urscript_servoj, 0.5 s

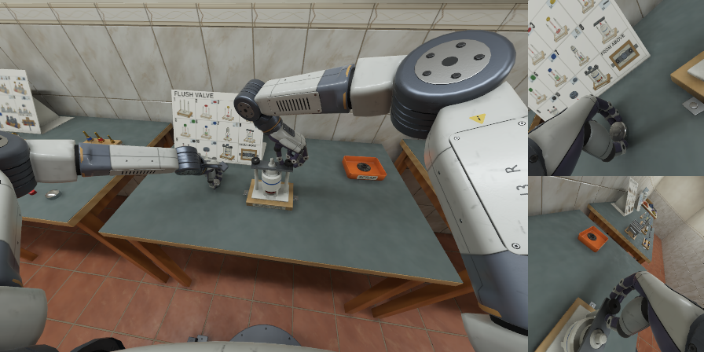R joints 114 0 -119 72 106 -106 152, 564 -51 179, 0 0 -100, -1 -100 0, 28, tips 15 25 124, 24 68 126, 6 68 126, -10 43 56, -22 42 51. L joints 99 46 -123 99 53 -43 71, 615 228 15, -1 0 -100, -100 8 1, 34, tips 15 -22 125, 24 -70 125, 6 -71 126, -10 -42 56, -22 -42 51. Torso joints 606. Base. Head 3 45. Camera 132 4 540, 71 4 -70, 6 -100 0
servoj([1.9943, 0.0015, -2.0715, 1.2624, 1.8477, -1.8472, 2.6463]) # right
rq_move(181) # right
set_thumb([0.015, 0.025, 0.124]) # right
set_index([0.024, 0.068, 0.126]) # right
set_middle([0.006, 0.068, 0.126]) # right
set_ring([-0.010, 0.043, 0.056]) # right
set_little([-0.022, 0.042, 0.051]) # right
servoj([1.7315, 0.8094, -2.1464, 1.7352, 0.9255, -0.7508, 1.2361]) # left
rq_move(165) # left
set_thumb([0.015, -0.022, 0.125]) # left
set_index([0.024, -0.070, 0.125]) # left
set_middle([0.006, -0.071, 0.126]) # left
set_ring([-0.010, -0.042, 0.056]) # left
set_little([-0.022, -0.042, 0.051]) # left
set_torso([0.606])
set_base([0.000, 0.000, 0.0000])
set_head([0.0555, 0.7812])

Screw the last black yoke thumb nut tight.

servoj([2.0787, 0.2880, -2.0324, 1.7830, 1.3670, -1.3817, 1.9266]) # right
rq_move(165) # right
set_thumb([0.015, 0.023, 0.124]) # right
set_index([0.023, 0.072, 0.125]) # right
set_middle([0.006, 0.071, 0.125]) # right
set_ring([-0.010, 0.042, 0.063]) # right
set_little([-0.021, 0.039, 0.058]) # right
servoj([1.7258, 0.8082, -2.1466, 1.7329, 0.9193, -0.7480, 1.2402]) # left
rq_move(205) # left
set_thumb([0.016, -0.030, 0.123]) # left
set_index([0.023, -0.066, 0.124]) # left
set_middle([0.006, -0.067, 0.124]) # left
set_ring([-0.011, -0.043, 0.056]) # left
set_little([-0.021, -0.041, 0.052]) # left
set_torso([0.608])
set_base([0.000, 0.000, -0.0002])
set_head([0.0536, 0.7808])
